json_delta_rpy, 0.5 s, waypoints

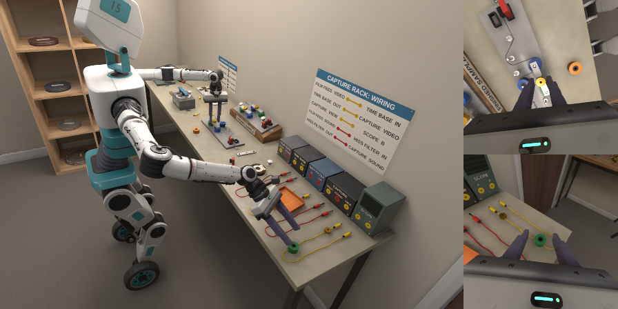R 432 -807 69, 38 -67 -63, -87 -49 0, 64. L 547 40 69, 0 0 -100, -97 26 0, 34. Base. Camera -90 -1221 818, 43 70 -57, 87 -48 7

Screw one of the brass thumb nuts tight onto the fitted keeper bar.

{"right": {"position": {"x": 0.0, "y": 0.1, "z": 0.0}}, "left": {"position": {"x": 0.0, "y": 1.0, "z": -0.5}, "rotation": {"roll": 0.1, "pitch": 0.0, "yaw": 33.7}}}
